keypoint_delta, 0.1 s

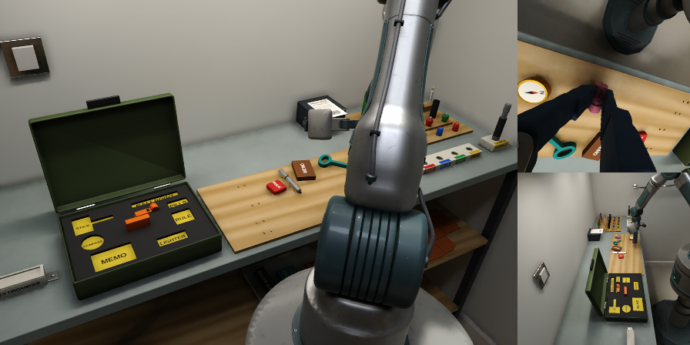R 248 659 886, -18 98 -9, -87 -21 -45, 17. Base. Camera 1572, 1 57 82, 100 -2 0

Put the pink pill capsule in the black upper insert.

R468450500497500492512502489 B500500500
